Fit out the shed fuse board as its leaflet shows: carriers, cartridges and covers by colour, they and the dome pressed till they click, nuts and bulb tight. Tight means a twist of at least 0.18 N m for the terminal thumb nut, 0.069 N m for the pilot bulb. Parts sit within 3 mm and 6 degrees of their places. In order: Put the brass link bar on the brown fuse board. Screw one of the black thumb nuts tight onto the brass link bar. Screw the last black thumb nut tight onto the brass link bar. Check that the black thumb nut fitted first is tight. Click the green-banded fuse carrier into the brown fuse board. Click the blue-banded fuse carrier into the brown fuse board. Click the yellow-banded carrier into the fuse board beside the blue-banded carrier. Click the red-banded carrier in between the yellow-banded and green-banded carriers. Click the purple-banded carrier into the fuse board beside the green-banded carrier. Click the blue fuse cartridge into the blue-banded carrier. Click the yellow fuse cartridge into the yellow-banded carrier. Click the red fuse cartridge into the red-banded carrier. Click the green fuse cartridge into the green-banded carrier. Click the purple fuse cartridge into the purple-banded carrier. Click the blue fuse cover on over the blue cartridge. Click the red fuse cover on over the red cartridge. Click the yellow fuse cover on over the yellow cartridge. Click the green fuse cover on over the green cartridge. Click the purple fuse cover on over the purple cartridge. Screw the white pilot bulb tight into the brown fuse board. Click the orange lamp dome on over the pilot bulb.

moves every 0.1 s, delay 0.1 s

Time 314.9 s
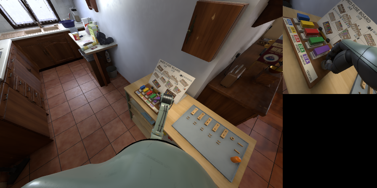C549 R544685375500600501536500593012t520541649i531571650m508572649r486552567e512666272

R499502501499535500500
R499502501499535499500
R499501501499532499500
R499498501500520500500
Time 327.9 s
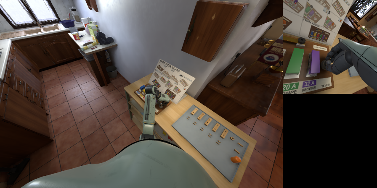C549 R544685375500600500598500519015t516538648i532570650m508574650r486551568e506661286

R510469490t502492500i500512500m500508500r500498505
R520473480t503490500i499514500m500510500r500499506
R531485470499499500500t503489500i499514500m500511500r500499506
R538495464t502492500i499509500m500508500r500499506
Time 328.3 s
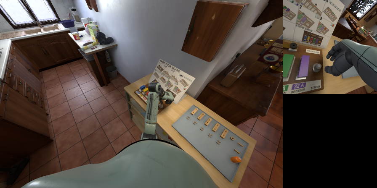C549 R553673367500600500598500520037t518528648i531584650m508585650r486550573e510662285

R539500462r500499506
R539502462r500499505
R539502462i500501500
R539501462
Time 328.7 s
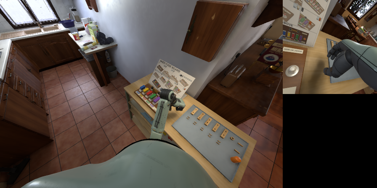C549 R570674350499600500598501520046t519523648i530589650m508589650r486549580e515665274

R539501463500499499500
R539502462
R538502462
R538502462
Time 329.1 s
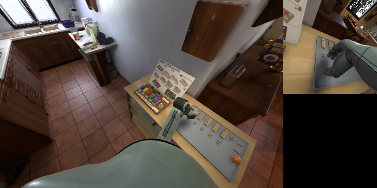C549 R587674333500600500598500521047t519523648i531589650m508589650r486549580e518667266

R539501463
R539502463
R539502462499499500500
R539501462
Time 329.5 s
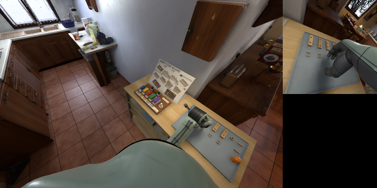C549 R604675317499600500597501522047t519523648i531589650m508589650r486549580e523667260

R539501462500500499500
R539501462
R538501463500500499500
R539501463
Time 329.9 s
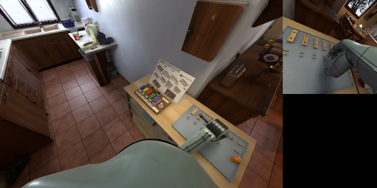C549 R622676300499600500597501523047t519523648i531589650m508589650r486549580e530666256

R539502462
R539501462500500499500
R538501462
R538502462499499499500
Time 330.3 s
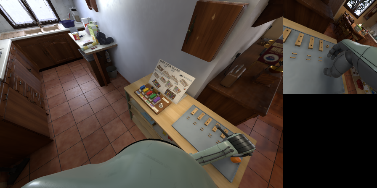C549 R639676283499600501597501523047t519523648i531589650m508589650r486549580e540663252

R538503463
R533506468
R524511477
R513511487
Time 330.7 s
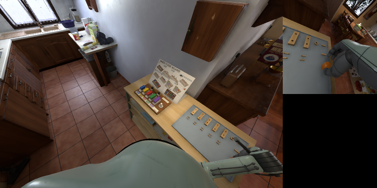C549 R653680270499600500597501524047t519523648i531589650m508589650r486549580e549659248

R505505496
hold
hold
hold
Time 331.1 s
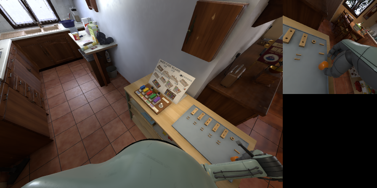C549 R655681268500600500597500524047t519523648i531589650m508589650r486549580e549659247

hold
hold
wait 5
R499507500
R499515500
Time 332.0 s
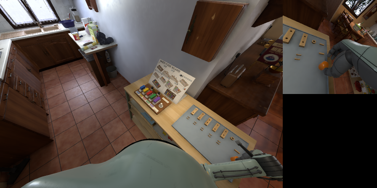C549 R655681268500600500597500524047t519523648i531589650m508589650r486549580e548660247

R499520500
R500520500
R499517500
R499512500
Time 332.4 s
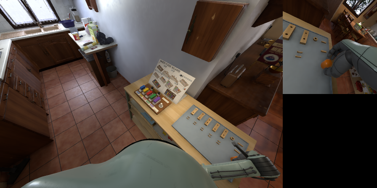C549 R654690268500600500597500524047t519523648i531589650m508589650r486549580e546661247

R500506500
hold
hold
hold
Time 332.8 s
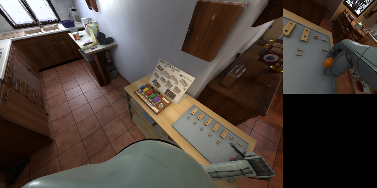C549 R654692268500600500597500524047t519523648i531589650m508589650r486549580e545661247

Rt500503500i500496500m500496500
Rt500505500i500495500m500494500
Ri500495500
Rt500504500i500495500m500494500
Rt500503500i500495500m500494500
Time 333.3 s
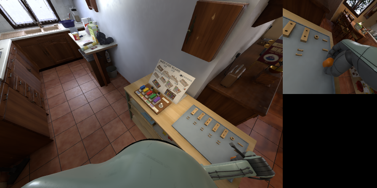C549 R654692268500600500597500524037t519528648i531584650m508584650r486549580e545661247

Rt500503500i500495500m500494500
Rt500504500i500495500m500494500
Rt500504500i500495500m500494500
Rt500499500i500495500m500499499
